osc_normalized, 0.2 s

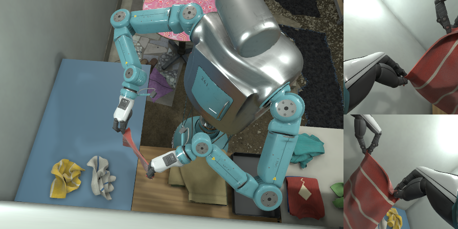R 495 -102 383, 41 23 -88, 77 43 47, 0, tips 16 39 125, 22 50 126, 3 46 125. L 496 102 383, 46 -9 -88, -86 18 -47, 0, tips 14 -36 125, 22 -51 126, 4 -47 125. Base. Camera 532 244 1213, -26 -31 -92, -79 62 2

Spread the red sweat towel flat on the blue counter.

[0.000, 0.000, 0.000, 0.000, 0.000, 0.000, 1.00, 0.000, 0.000, 0.000, 0.000, 0.000, 0.000, 0.000, 0.000, 0.000, 0.000, 0.000, 0.000, 0.000, 0.000, 0.000, 1.00, 0.000, 0.000, 0.000, 0.000, 0.000, 0.000, 0.000, 0.000, 0.000, 0.000, 0.000, 0.000]
